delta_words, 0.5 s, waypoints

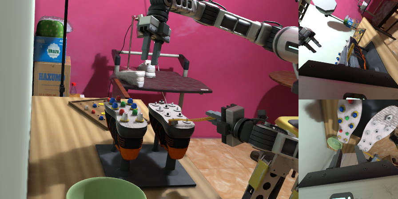R 27 214 1170, -7 88 -46, 65 39 65, 40. L 234 357 1103, -52 7 85, 20 98 4, 8. Base. Camera 1350, 3 28 96, 99 -12 0

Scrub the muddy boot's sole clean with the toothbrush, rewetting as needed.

R right 1 up 1 L right 46 away 13 tipaway 0 close 8 B500500500
